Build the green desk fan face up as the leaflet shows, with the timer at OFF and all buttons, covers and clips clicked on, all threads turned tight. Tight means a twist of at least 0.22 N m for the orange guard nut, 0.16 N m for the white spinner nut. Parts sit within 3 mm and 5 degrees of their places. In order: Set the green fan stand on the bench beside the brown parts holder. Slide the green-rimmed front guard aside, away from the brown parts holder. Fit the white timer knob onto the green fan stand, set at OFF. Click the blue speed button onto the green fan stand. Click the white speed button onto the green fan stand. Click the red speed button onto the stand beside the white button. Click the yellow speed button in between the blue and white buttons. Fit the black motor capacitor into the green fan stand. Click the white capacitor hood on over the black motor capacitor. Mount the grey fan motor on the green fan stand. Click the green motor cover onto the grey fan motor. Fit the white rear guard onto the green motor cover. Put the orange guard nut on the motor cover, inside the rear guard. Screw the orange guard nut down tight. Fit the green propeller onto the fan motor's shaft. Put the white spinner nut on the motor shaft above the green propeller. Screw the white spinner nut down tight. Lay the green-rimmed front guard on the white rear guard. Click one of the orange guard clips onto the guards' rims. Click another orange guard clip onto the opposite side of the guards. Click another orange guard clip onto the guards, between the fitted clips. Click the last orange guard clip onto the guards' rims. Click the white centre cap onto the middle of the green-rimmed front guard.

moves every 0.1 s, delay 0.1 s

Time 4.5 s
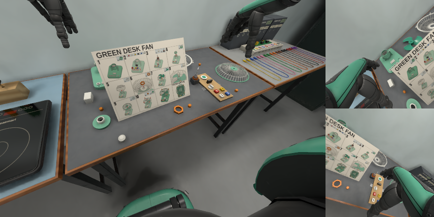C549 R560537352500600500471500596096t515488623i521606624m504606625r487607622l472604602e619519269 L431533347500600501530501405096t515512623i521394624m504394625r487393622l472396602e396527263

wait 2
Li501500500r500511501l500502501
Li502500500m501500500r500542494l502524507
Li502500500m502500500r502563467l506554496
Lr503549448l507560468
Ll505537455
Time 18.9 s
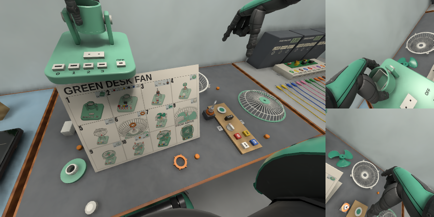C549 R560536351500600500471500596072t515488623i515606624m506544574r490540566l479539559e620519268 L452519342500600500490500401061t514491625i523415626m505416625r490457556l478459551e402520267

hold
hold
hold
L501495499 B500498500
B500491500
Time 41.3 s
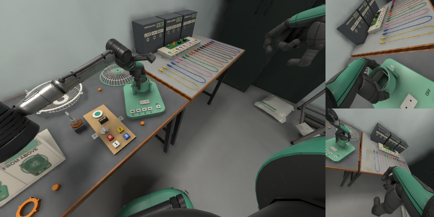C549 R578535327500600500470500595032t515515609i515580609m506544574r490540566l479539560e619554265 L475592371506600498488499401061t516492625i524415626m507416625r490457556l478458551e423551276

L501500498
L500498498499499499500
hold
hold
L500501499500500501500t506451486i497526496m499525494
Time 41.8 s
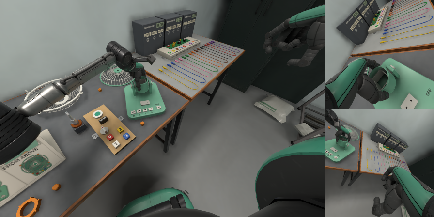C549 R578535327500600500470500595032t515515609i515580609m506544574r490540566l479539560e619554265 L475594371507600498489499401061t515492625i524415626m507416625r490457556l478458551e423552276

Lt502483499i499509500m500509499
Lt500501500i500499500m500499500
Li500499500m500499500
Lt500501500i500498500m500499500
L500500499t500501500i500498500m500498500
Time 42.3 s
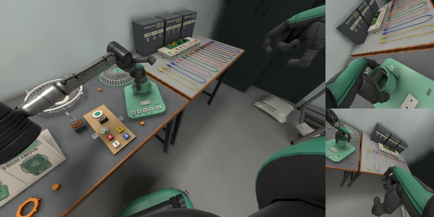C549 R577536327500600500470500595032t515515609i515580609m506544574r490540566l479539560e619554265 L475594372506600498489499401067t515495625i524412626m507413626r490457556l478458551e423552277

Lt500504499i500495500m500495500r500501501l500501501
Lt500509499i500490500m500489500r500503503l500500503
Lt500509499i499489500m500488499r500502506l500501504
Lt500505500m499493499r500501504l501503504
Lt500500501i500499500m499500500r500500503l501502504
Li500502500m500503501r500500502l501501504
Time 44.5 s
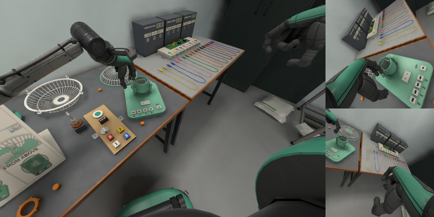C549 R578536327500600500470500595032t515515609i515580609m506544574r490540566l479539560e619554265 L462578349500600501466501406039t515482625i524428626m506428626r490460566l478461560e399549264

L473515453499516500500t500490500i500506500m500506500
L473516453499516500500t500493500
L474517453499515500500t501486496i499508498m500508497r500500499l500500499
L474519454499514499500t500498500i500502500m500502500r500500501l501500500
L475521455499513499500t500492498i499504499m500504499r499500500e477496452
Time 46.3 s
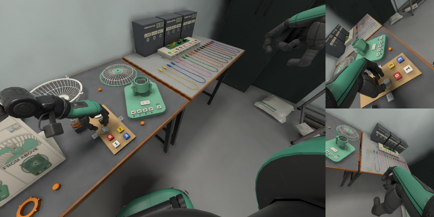C549 R577535327500600500470500595032t515515609i515580609m506544574r490540566l479539560e619554265 L441600312500600500433500426018t515470624i523436626m506437625r490460566l479461560e378552226

hold
hold
L500502501501501500500
L499505503501502499500
L499510502
L499513501
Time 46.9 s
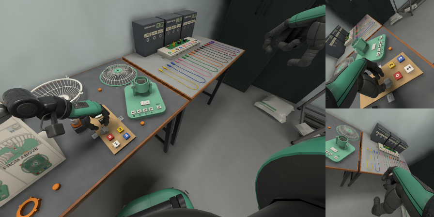C549 R577535327500600500470500595032t515515609i515580609m506544574r490540566l479539560e619554265 L441601313501600501432501427018t515470624i523436626m506437625r490460566l479461560e378553226

L499514500
L500514500t500497500i500503500m500502500
L500510500t500495500i500505500m500504500
L500504500t500495500i500506500m500504500
Lt500496500i500506500m500504500
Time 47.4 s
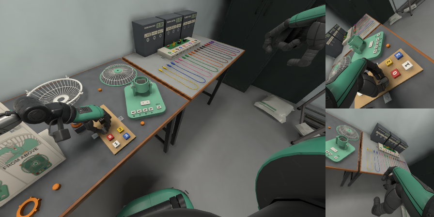C549 R578535327500600500470500595032t515515609i515580609m506544574r490540566l479539560e619554265 L441608313501600501431501427011t515466624i523440626m506440625r490460566l479461560e379555226

Lt500496500i500506500m500504500
Lt500496500i500503500m500505500
Lt501490497i499507498m500504498l500500499
L499496500t504469485i496517492m499514492r500500497l500500498
L499492500t508453468i494526485m498523485l501500497
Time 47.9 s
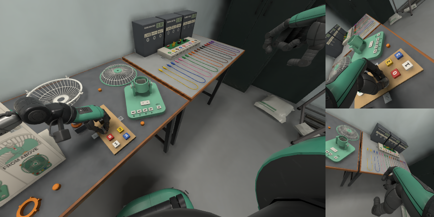C549 R577535327500600500470500595032t515515609i515580609m506544574r490540566l479539560e618554265 L441608313501600501431501427004t515463625i524444626m506443625r490460566l478461559e378555226

L500492500t509450462i494529482m498525482r500500497
Lt509450463i493531482m498527482r500500497l501499497
Lr500500497
Lr500500497l500500498
L501498501i492530483r500500497l500500498
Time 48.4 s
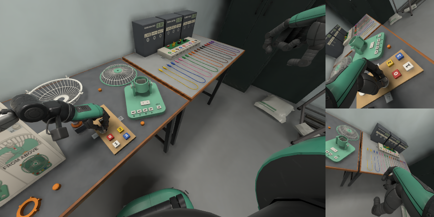C549 R577535327500600500470500595032t515515609i515580609m506544574r490540566l479539560e619554265 L441605313501600501432501427002t515461624i524445626m506443625r490460561l479460555e378554226

L509490505500502500500
L520481511500505500500t510451463r500499498l500499498
L532479518500508500500
L539482523500510501500e518504543
L543486525500511501500r500499499l500499499e523503547
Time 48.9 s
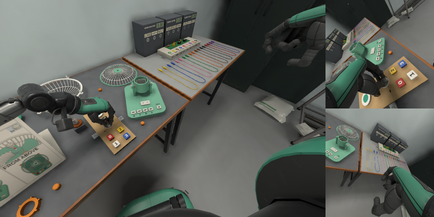C549 R578535327500600500470500595032t515515609i515580609m506544574r490540566l479539560e619554265 L449599318501600501427501432002t515461623i524445626m506443625r490459558l478459552e381556234

L544489525500512500500e527502546
L545490525500513500500
L545491525500513500500i492531482r499499499l500500499
L545492525500513500500
L544493525501513499500
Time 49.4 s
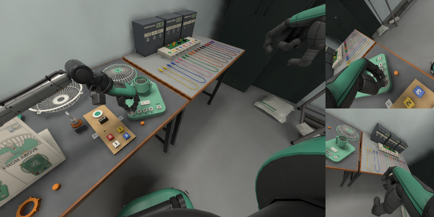C549 R578535327500600500470500595032t515515609i515580609m506544574r490540566l479539560e619553265 L474593332500600499413499451002t515461623i524445626m506443625r490458556l478458551e400556262

L544495526501512499500
L544498525501510500500
L540504522501509500500
L533511518501507500500e537496517
L518514511501504500500
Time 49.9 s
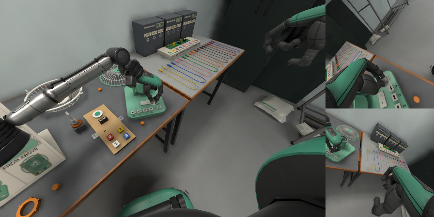C549 R577535327500600500470500595032t515515609i515580609m506544574r490540566l479539560e618553265 L496593344500600500405500470002t515461623i524444626m506443625r490458556l478458551e423554276

L506512504
L499508500
hold
hold
hold
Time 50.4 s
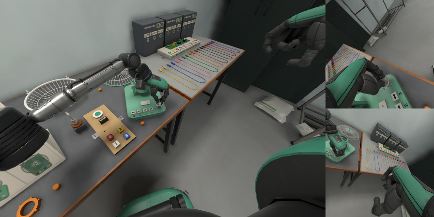C549 R577535327500600500470500595032t515515609i515580609m506544574r490540566l479539560e619554265 L499597347500600500404500472002t515461623i524444626m506443625r490458556l478458551e425555276

L498502499500499496500
L497504499500498492500
L497508499500498493500
L499510500
L500511500
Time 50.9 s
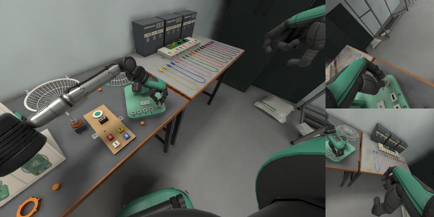C549 R578535327500600500470500595032t515515609i515580609m506544574r490540566l479539560e619554265 L499600346508600500405508470002t515461623i524444626m506443625r490458556l478458551e423560274

L501511500
L500510500
L499509500
L498510500
L498513501
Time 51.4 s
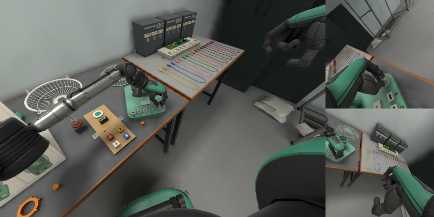C549 R577535327500600500470500595032t515515609i515580609m506544574r490540566l479539560e619554265 L499603347508600501405508470002t515461623i524444626m506444625r490458556l478458551e423561274

L498516501t509452465r500499500
L497519501t509451463i493530483m498526483
L497522501
L497524502
L497524502
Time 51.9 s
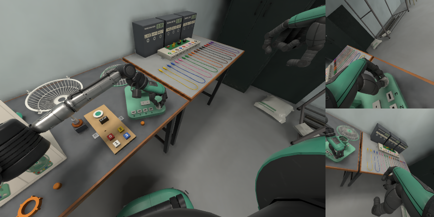C549 R577535327500600501470499595032t515515609i515580609m506544574r490540566l479539560e619554266 L499604347509600502405509470001t515460623i524444626m506443625r490457556l478458551e423562274

L497522502
L499513501
L500505501
L500504501
L500504500
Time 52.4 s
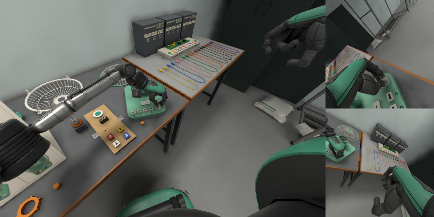C549 R577535327500600500470500595032t515515609i515580609m506544574r490540566l479539560e619554265 L499603346508600501405508470002t515461623i524445626m506444624r490457556l478458551e423561274

hold
hold
L500503501t509452466i493529484m498525484r500500499
Lt507457473i494525487m498522487r500499499l500499499
L500501501t506463479i495522490m499518490r500499498
L500500500t504470485i496518492m499515492r500499498l500499499
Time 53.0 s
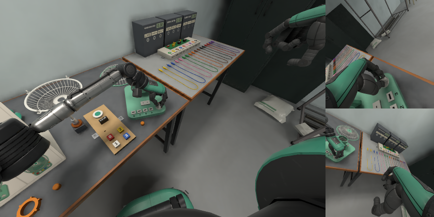C549 R578535327500600500470500595032t515515609i515580609m506544574r490540566l479539560e619554265 L499603346508600501405508470002t515461623i524445626m507444625r490457555l478458550e423561273

L500498500t503477490i496514494m499511495r500499498l500499499
L500497500t501485494i496510496m499507497
Lt499490497i495506498m497504499
Lt500492498i498505499m499503499r500500501l501501501
Lt501493498i498504498r500501502l501501502
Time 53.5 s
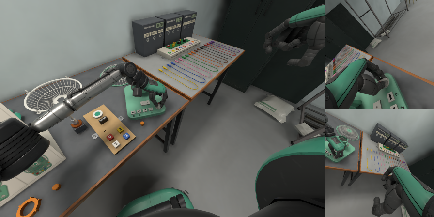C549 R577535327500600500470500595032t515515609i515580609m506544574r490540566l479539560e618554265 L499603346508600501405507470005t515464624i524444626m507443626r490456554l477457549e423561273

Lt501494498i499504498m500503498r500501503l501502503
Lr500501503
Rt501498503i500502505m500500504 Li499504499m500503499l501501502
Rt502491511i502511513m499505523 Lr500501502l501501502
Rt503483514i503520514m498523542
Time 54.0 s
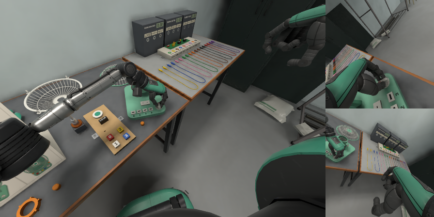C549 R577535327500600500470500595038t517511613i515585617m506543582r490540566l479539560e618554265 L499603346508600501405507470005t516464624i524444626m507443626r490458558l479459553e423561273

Rt499479510i505521507m499554543
Rt499484504i506509503m500555526
Rt498491500i506505500m502535506
Rt499496499m502515499
hold
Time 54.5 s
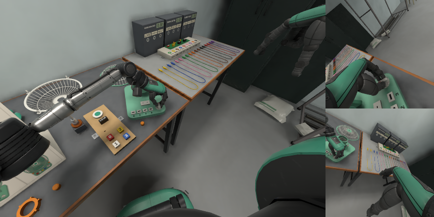C549 R577535327500600500470500595096t516489623i524606624m506603625r490540566l479539560e619554265 L499603346508600501405507470005t516464624i524444626m507443626r490458559l479460554e423561273

hold
Lt500495499r500500501l500500501
Li499503499
hold
Lr500501501l500500501
Li500503499
Lt500496499
Lr500500501l501500501
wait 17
Lm499502499
Lt500498499i500501499m500501499
Lt500501500i500499500m501500500
L499498500m500499500
Lt500502500i500498500m500498500
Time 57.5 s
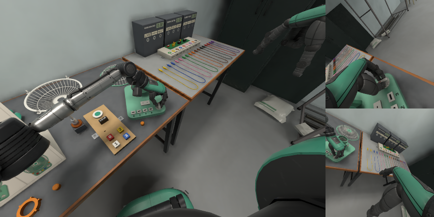C549 R577536327500600500470500595096t515488623i524606624m506606625r490540566l479539560e618554265 L499603346508600501405507470007t515465625i525443626m507442626r490459562l479460556e423561273

L500499499t500503500i500498500m500498500
Lt500504500i500497500m500497500
Lt500504500i499494500m500495500r500500502l500500501
Lt500502500m499497500l500500502
Lr500501503
